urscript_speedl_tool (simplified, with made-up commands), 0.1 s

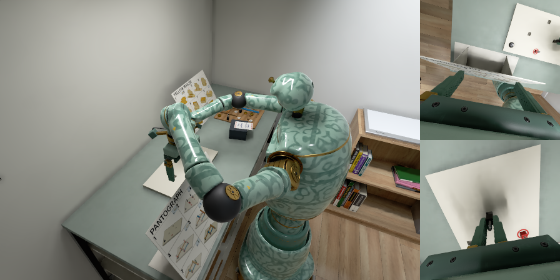R -107 874 976, 0 100 0, 90 0 -43, 15. L -100 592 585, 0 100 0, 42 0 91, 110. Base. Camera 937, 0 63 78, 100 -1 0

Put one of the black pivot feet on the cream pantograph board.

right: speedl(in_tool([0.000, 0.000, 0.000, 0.00, 0.00, 0.00]), a=5)
right: rq_move(255)
left: speedl(in_tool([0.000, 0.000, 0.000, 0.00, 0.00, 0.00]), a=5)
left: rq_move(0)
set_base([0.000, 0.000, 0.00])
